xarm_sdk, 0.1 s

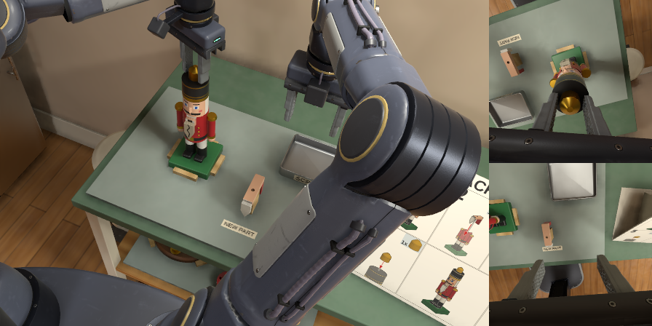R 463 -265 316, 0 0 -100, -18 -98 0, 72. L 560 -27 288, 0 0 -100, 53 85 0, 34. Base. Camera -113 -226 898, 61 7 -79, 21 -97 8
right.set_servo_cartesian([463.5, -264.5, 316.0, 180.0, 0.1, -10.1])
right.set_gripper_position(556)
left.set_servo_cartesian([559.7, -27.2, 288.0, 179.8, 0.2, 148.2])
left.set_gripper_position(264)
base.move(0.0, 0.0, 0.0)

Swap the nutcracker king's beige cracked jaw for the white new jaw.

right.set_servo_cartesian([463.6, -264.5, 315.9, 180.0, 0.1, -10.1])
left.set_servo_cartesian([559.5, -27.3, 288.1, 179.9, 0.2, 148.3])
left.set_gripper_position(1)
base.move(0.0, 0.1, 0.0)
